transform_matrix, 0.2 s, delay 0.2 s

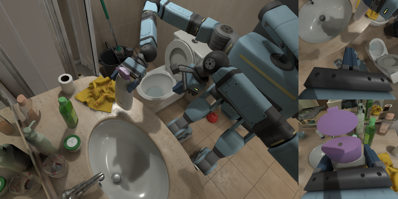R 618 -333 1174, 91 24 -34, 25 -97 0, 79. L 482 -155 1240, 32 -28 -91, -65 -76 0, 0. Camera 869 43 1755, -43 -36 -83, -79 60 15
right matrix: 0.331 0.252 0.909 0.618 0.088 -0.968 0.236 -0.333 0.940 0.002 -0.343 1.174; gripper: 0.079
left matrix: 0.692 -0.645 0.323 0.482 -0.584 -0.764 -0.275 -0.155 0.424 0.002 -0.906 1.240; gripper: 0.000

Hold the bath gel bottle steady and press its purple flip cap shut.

right matrix: 0.310 0.402 0.861 0.562 0.139 -0.916 0.377 -0.283 0.940 0.003 -0.340 1.133; gripper: 0.069
left matrix: 0.693 -0.644 0.323 0.548 -0.583 -0.765 -0.274 -0.205 0.424 0.002 -0.906 1.240
